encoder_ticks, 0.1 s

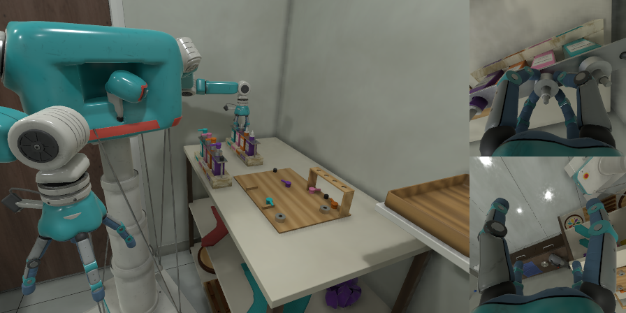R joints 68 46 -69 92 -100 86 148, 485 -202 214, 0 0 -100, 0 100 0, 126, tips 0 -73 123, 72 0 123, 0 72 123, -72 0 123. L joints -56 30 60 95 63 -90 -54, -107 684 138, -1 0 -100, -100 -8 1, 32, tips 0 20 123, 23 0 123, 0 -25 123, -22 0 123. Torso joints 581. Base. Camera 867 -232 542, -68 62 -40, 66 75 4
2821,2573,1267,3093,909,3023,3732,126,0,-73,123,72,0,123,0,72,123,-72,0,123,1415,2394,2728,3134,2759,1022,1432,32,0,20,123,23,0,123,0,-25,123,-22,0,123,581,0,0,2048

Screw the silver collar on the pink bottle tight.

2821,2573,1267,3093,909,3023,3732,126,0,-73,123,72,0,123,0,72,123,-72,0,123,1415,2395,2727,3134,2760,1023,1427,37,0,24,123,26,0,123,0,-28,123,-26,0,123,581,0,0,2048
